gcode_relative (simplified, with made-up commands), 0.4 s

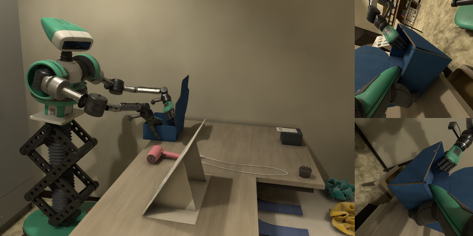R 535 120 821, 46 -11 -88, -1 99 -13, 5, tips 14 36 124, 20 56 124, 4 56 125, -12 55 121, -27 54 109. L 557 399 839, 50 0 -87, -1 100 -1, 6, tips 15 -37 123, 21 -58 124, 4 -58 124, -13 -58 121, -28 -58 110. Base. Camera 985 -1706 1462, -18 95 -27, 98 19 3

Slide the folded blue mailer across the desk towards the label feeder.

T1 G91 G1 X0.0 Y0.0 Z0.0 A0.0 B0.0 C0.0 S0.0
T2 G91 G1 X0.5 Y0.1 Z-10.9 A0.0 B0.0 C0.0 S0.0
T2 M100 (thumb) 1.1 0.9 -0.1
T2 M100 (ring) -0.2 -3.2 1.1
T2 M100 (little) -0.1 0.6 0.9
